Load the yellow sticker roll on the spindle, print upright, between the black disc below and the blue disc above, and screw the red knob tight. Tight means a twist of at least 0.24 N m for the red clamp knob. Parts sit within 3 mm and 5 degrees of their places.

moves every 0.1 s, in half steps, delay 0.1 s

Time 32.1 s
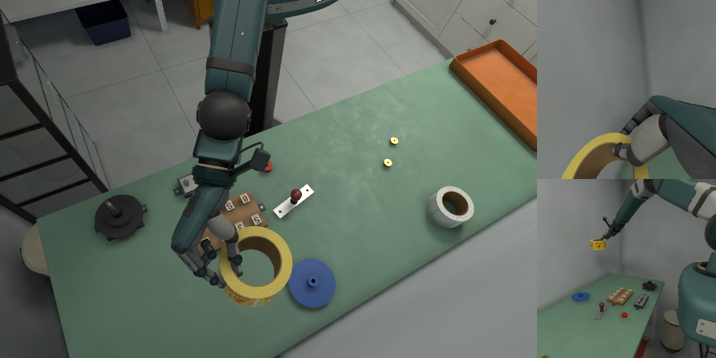C562 R489626274546562436419500442007t516526624i517552625m507546563e499560405

hold
hold
Ri505478489
hold
R495500506
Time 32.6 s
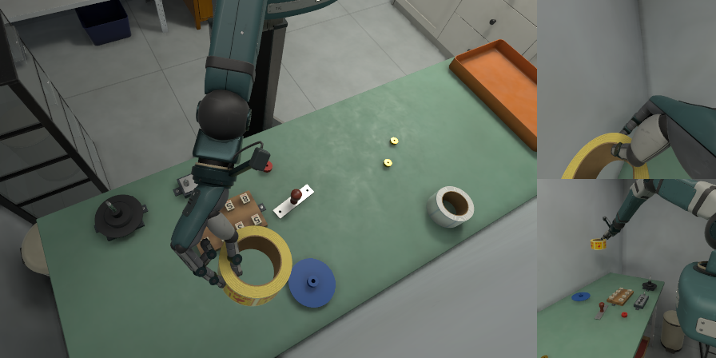C562 R489626274546562436419500442007t516527624i517552625m507546563e499559405

R485506513500502500500
R469516522501504498500
R455524530501508498500
R439532541500510500500
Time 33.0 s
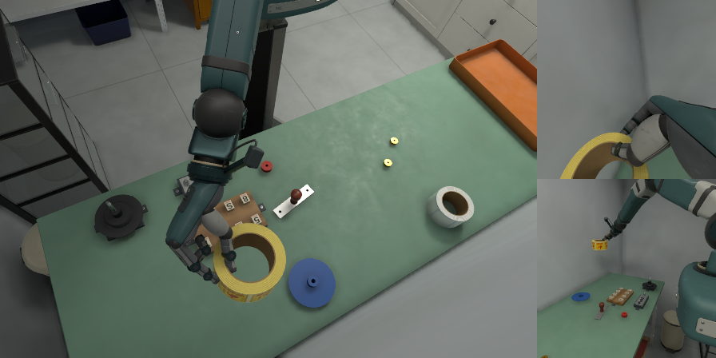C562 R485628276544562435417500444007t516527624i517552625m507546563e497559406

R427538549500512500500
R420542553500514500500
R418544554502514499500
R417546556502514499500
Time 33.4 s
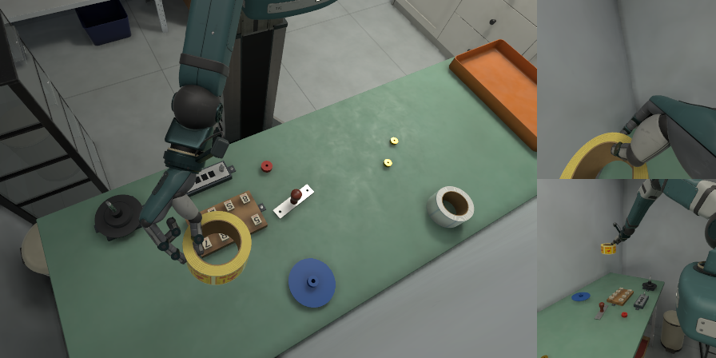C562 R470636286539561431413500451007t516527624i517552625m507546563e492557408

R417546556500514500500
R417546556499516498500
R416546554501516498500
R416544554502516499500
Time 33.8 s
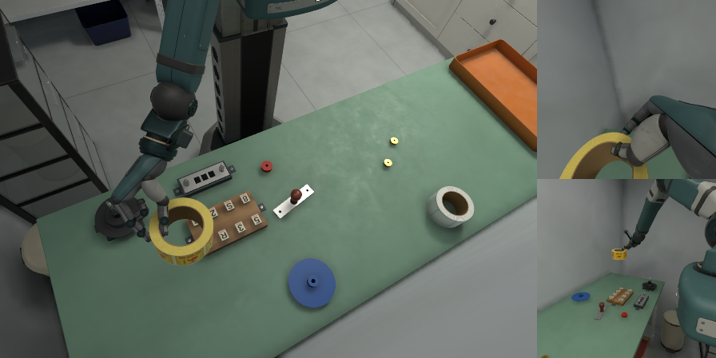C562 R452646297531561428408500460007t516527624i517552625m507546563e484558410

R416544554500514500500
R415546557500516500500
R415546557500516500500
R416544554500516500500
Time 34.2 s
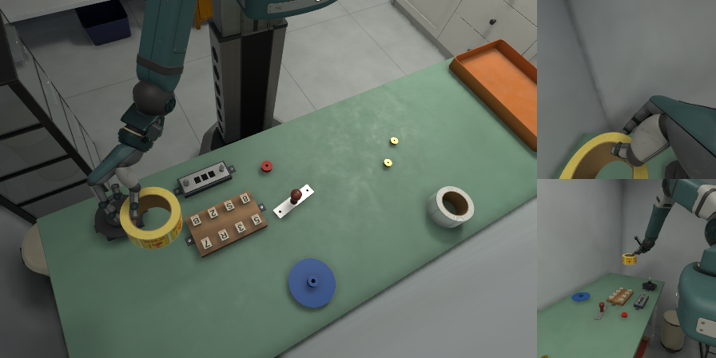C562 R434656308523562425404500471007t516527624i517552625m507546563e476561411

R416544554502516499500
R416544554502516499500
R418544554500516500500
R427540549499514498500
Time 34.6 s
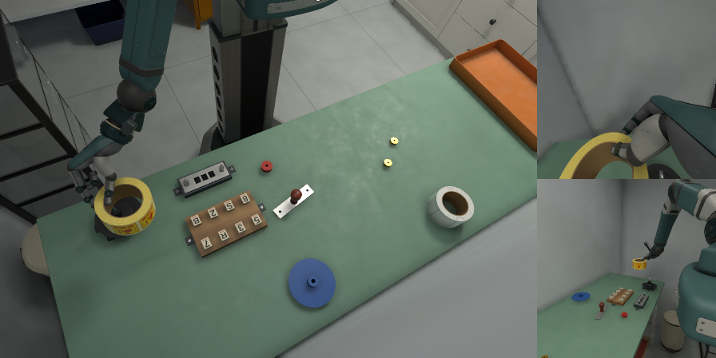C562 R416666320514562423402500482007t516527624i517552625m507546563e467567413

R436534544499514498500
R446526535500510500500
R459522529500508500500t507531488
R471514521500506500500
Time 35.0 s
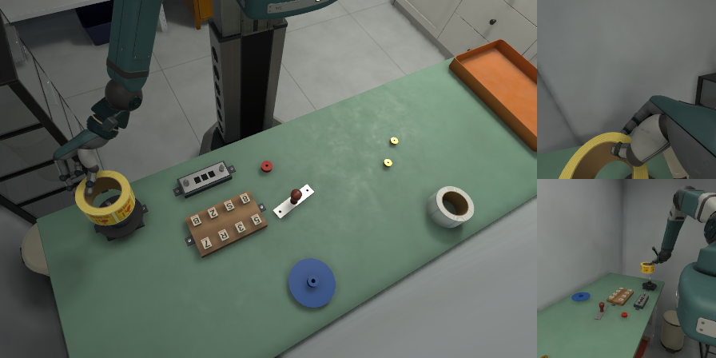C562 R402674329507562422400500491007t517527624i517552625m507546563e460573415

R477510515
R488504508500502500500
hold
R501498502
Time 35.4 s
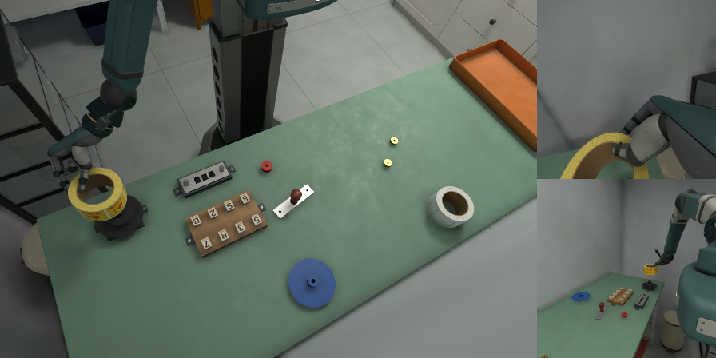C562 R397677332504562421400500494007t516527624i517552625m507546563e457576416

R501498502
hold
hold
R502498499499500498500
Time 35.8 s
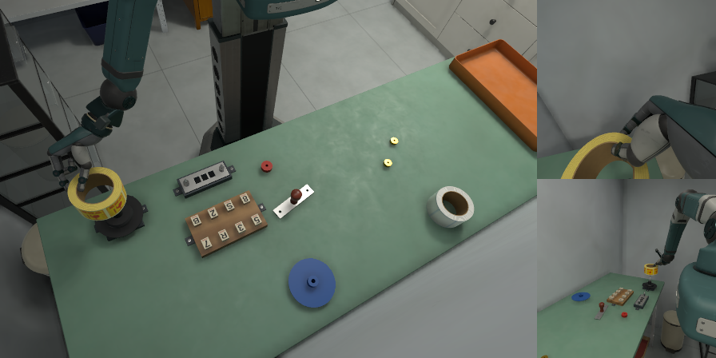C562 R397677332504562421400500495007t516527624i517552625m507546563e457575416

hold
R502502499
R502514499501500498500
R502528501501502496500
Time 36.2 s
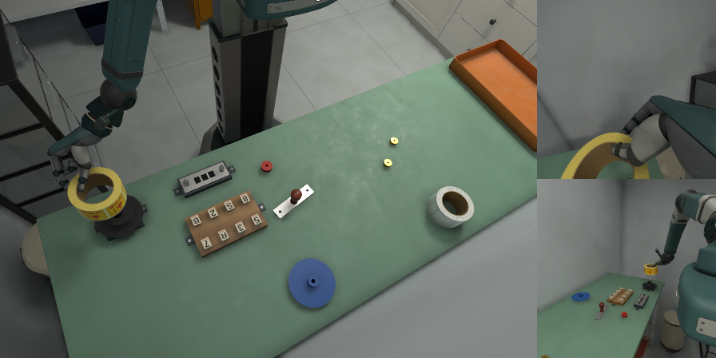C562 R397677332504562421400500495007t516527624i517552625m507546563e457576416

R502546501502502493500
R500558500503502491500
R500566500503502491500
R501564502502502491500
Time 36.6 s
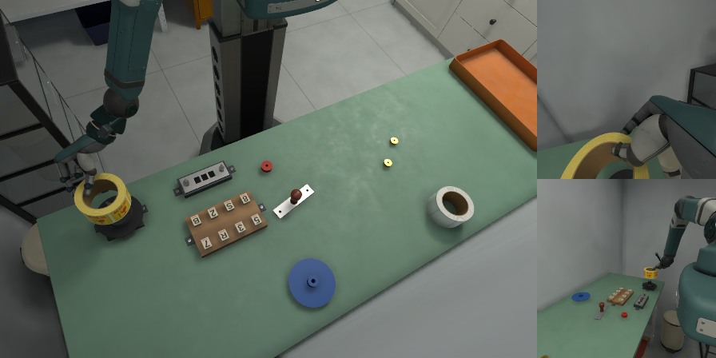C562 R397686332506563422400504496007t516527624i517552625m507546563e455582414

R501554502502502493500
R501544502501502496500
R501536502
R502532501
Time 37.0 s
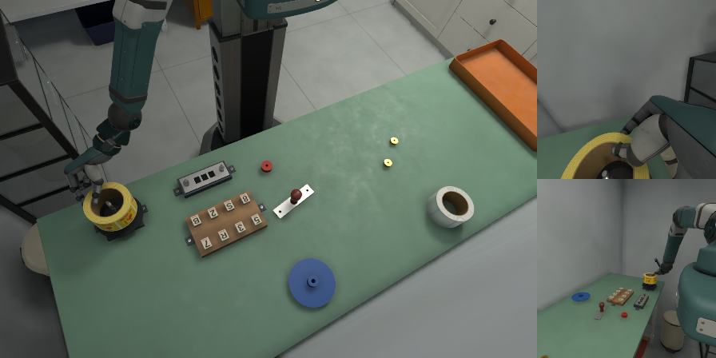C562 R397699332507564423400509498007t516527624i517552625m507546563e454592413

R502522499
R502518499
R500514500
R502512501
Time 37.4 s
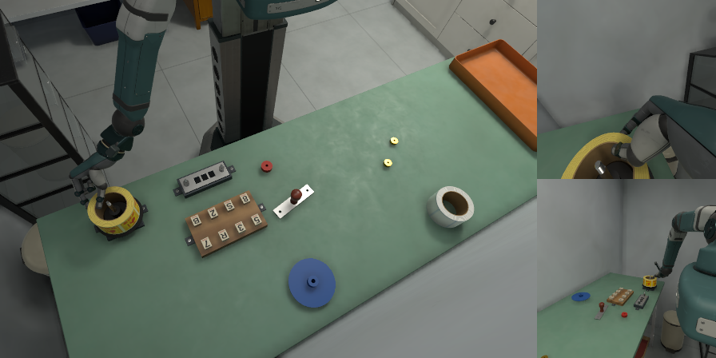C562 R397704332507563423400509498007t516527624i517552625m507546563e454597412

hold
R502500499t505521494i503485494
Rt501505499i500496499
Rt500498500i499501500
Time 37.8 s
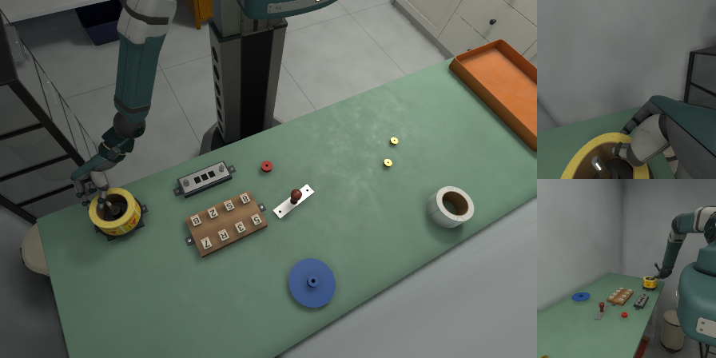C562 R397706332507563423400509498007t516527624i517553625m507546563e454599412

Rt500496500i499502499
Rt500494499i499508499m500500501
Rt500490500i499518499m500498504
Rt500496500i499516500m500498507
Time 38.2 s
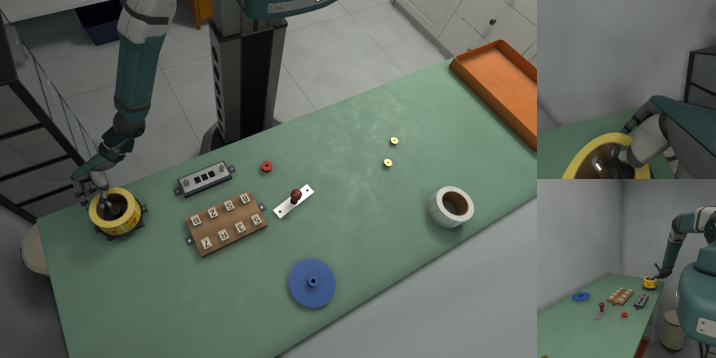C562 R397706332507563423400509498013t515523624i516557625m507546563e454599412

Rt500502500i499509500m500499504
Rt500505500i500501500m500500506
Rm500500505
Ri500499501
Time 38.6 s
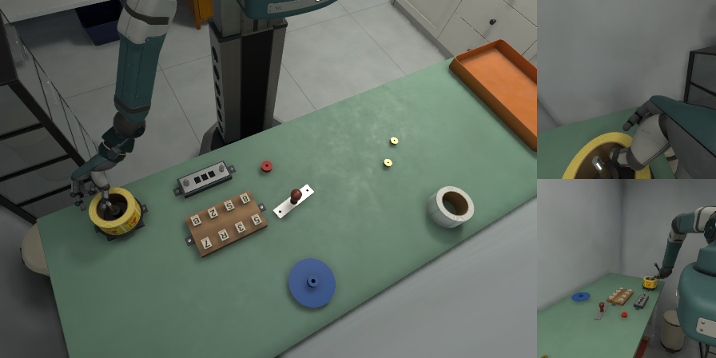C562 R397706332507563423400509498022t515521624i515571625m507544570e454599412

Rm500500502
hold
R500496500
R501486502
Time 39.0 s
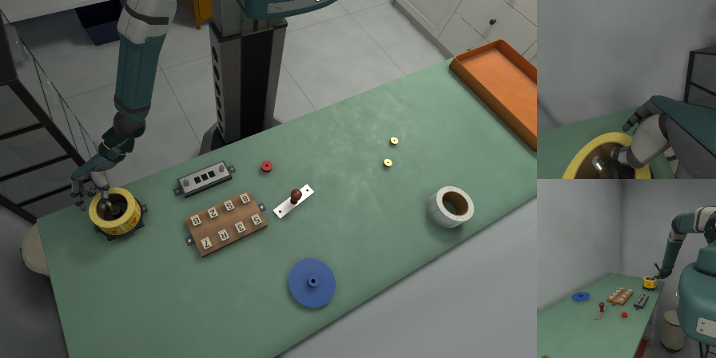C562 R397706332507563423400509498020t515523624i515571626m507543574e454599412

R499470504
R500448506
R502432508
R511420507
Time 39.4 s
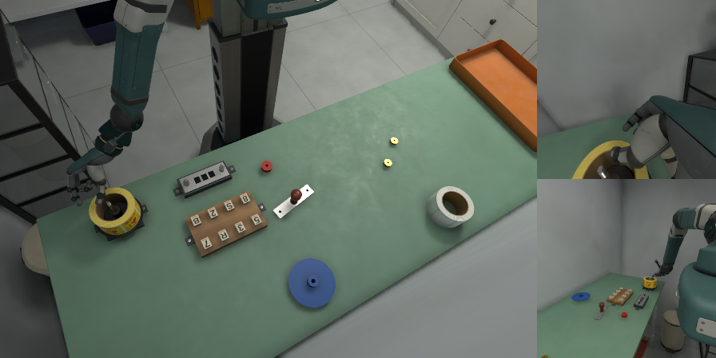C562 R397698333507563423400509498020t515523624i515571626m507543574e454593413

R526424503500496500500t500493500i500508499
R557442489501492502500
R584464479501486502500i500506500
R600484472501484502500
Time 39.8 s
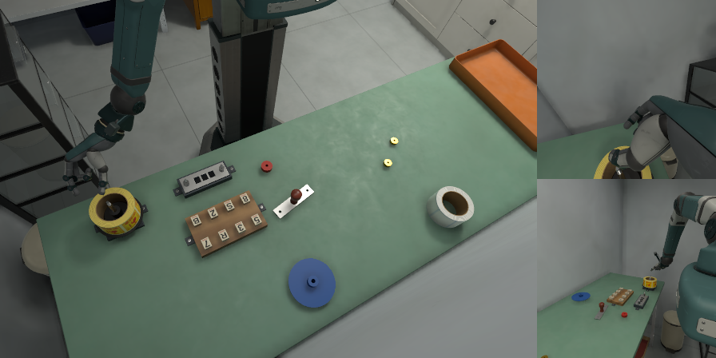C562 R405684333510564423401508494029t515517624i515578625m507543574e458578414

R606494470498482501500
R608498470498482501500
R610502469498482501500
R609504467499480502500
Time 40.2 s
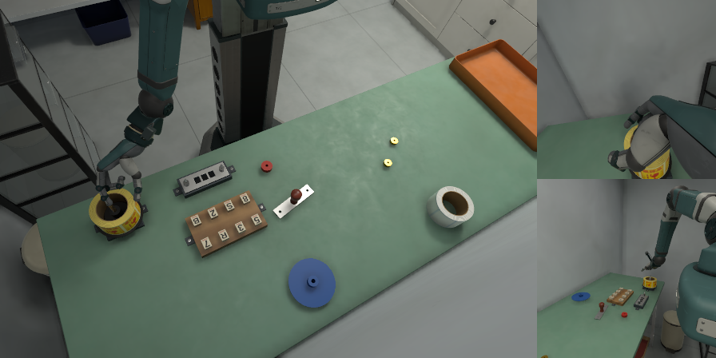C562 R427683327519563425402507482030t515516624i515579626m507543574e466573410

R607508468499480502500
R608512470498480501500
R608514470498480501500
R608516470500480500500
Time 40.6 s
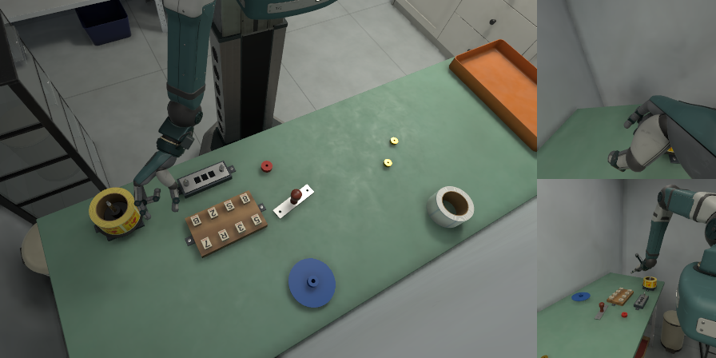C562 R450685321528563427405505468030t515516624i515579626m507543574e476572405

R608518470498480501500
R606520470498480501500
R606522470499480502500
R606522470499480502500
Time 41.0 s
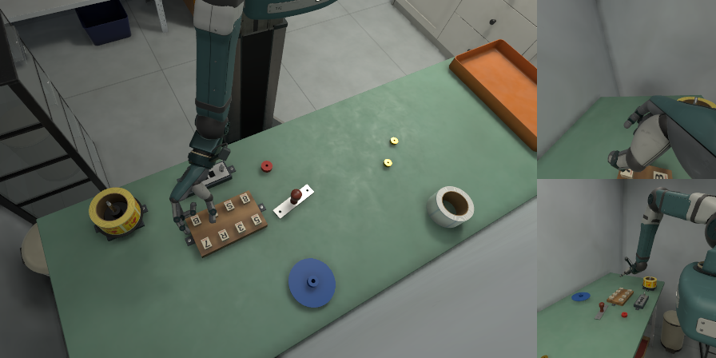C562 R472688315537563432411504455030t515516624i515579626m507543574e486576400

R606526470498480501500
R604528471498482501500
R603530473498482501500
R603532473498482501500
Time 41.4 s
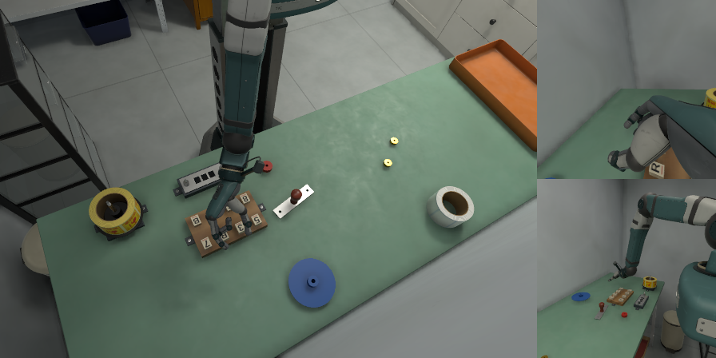C562 R494694309546562437418503443030t515516624i515579626m507543574e496581395

R600536472498482501500
R598538473498482501500
R593536476498484501500
R584532479498486501500
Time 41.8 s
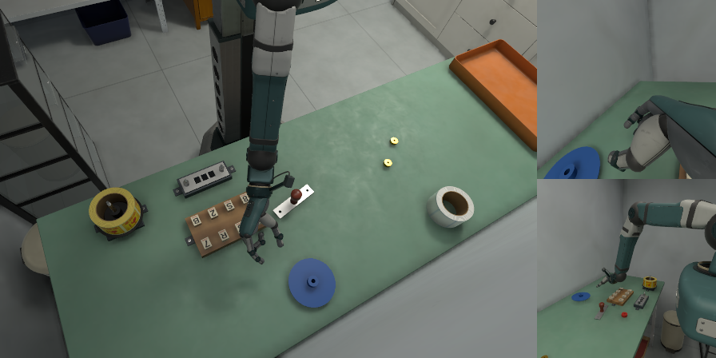C562 R515702304554562443426501433030t515516624i515579626m507543574e506591392

R570528481498488501500
R556524485500490500500
R543518489500492500500
R529512491
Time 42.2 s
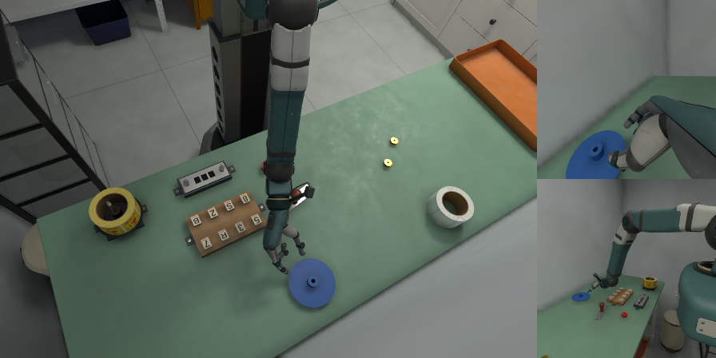C562 R529708300558562447432501427030t515516624i515579626m507543574e514599391

R518508497
R508502498500498500500
hold
hold
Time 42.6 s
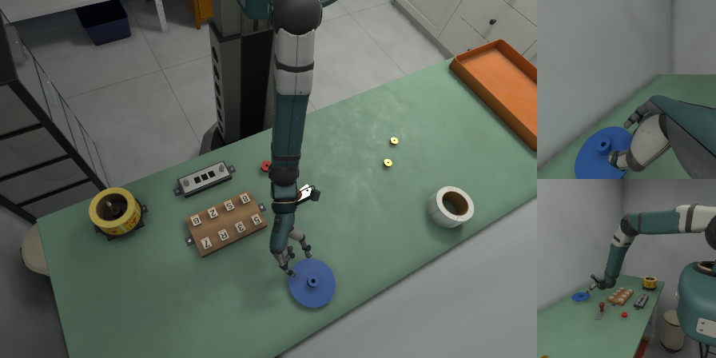C562 R532709299559562448433500425030t515516624i515579626m507543574e516602391

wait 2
R507508494
R514516485500498500500
R522524477500496500500
R527528471498496501500
